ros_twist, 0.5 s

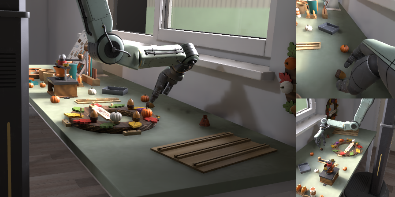R 502 209 53, -40 22 -89, 49 87 0, 25, tips 20 26 149, 20 87 150, 8 52 89, -14 48 79. Base. Camera -261 -1231 380, 45 87 -20, 89 -45 5

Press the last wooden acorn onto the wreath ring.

twist: {linear: {x: -0.007, y: 0.020, z: -0.010}, angular: {x: 0.15, y: 0.30, z: 0.00}}
gripper: {position: 0.025}
thumb: {thumb_x: 0.000, thumb_y: 0.000, thumb_z: 0.000}
index: {index_x: 0.000, index_y: 0.000, index_z: 0.000}
middle: {middle_x: 0.000, middle_y: 0.000, middle_z: 0.000}
ring: {ring_x: 0.000, ring_y: 0.000, ring_z: 0.000}
cmd_vel: {linear: {x: 0.000, y: 0.000}, angular: {z: 0.000}}
